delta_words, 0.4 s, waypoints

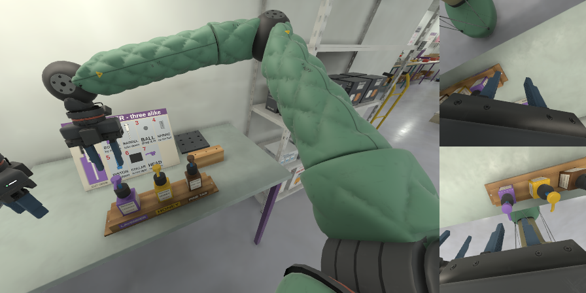R -308 280 312, 8 98 -16, 90 0 44, 38. L -451 328 200, 0 100 0, -98 1 20, 51. Base. Camera 540, 0 58 82, 100 -1 0

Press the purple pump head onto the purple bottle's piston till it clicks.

R right 52 up 30 near 16 tipaway 0 L right 1 B500500500
